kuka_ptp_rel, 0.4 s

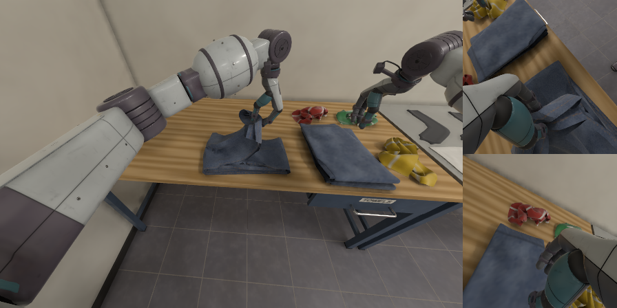R joints 115 63 -75 91 72 -80 39, 804 -453 986, -20 4 -98, 96 -20 -21, 45, tips 21 25 153, 29 91 155, 6 91 154. L joints 114 12 -70 73 79 -102 -31, 787 -45 977, -1 55 -84, 0 84 55, 4, tips 23 -51 151, 30 -77 154, 6 -75 154. Torso joints 373. Base. Head 5 45. Camera 236 7 1325, 70 6 -71, 9 -100 0

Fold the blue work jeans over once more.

R: PTP_REL {A1 0.01, A2 -0.03, A3 0.01, A4 -0.08, A5 0.02, A6 0.00, A7 -0.05}
R: GRIP(45.3)
L: PTP_REL {A1 2.48, A2 -3.86, A3 -8.50, A4 -4.04, A5 1.38, A6 2.79, A7 1.31}
L: GRIP(0.0)
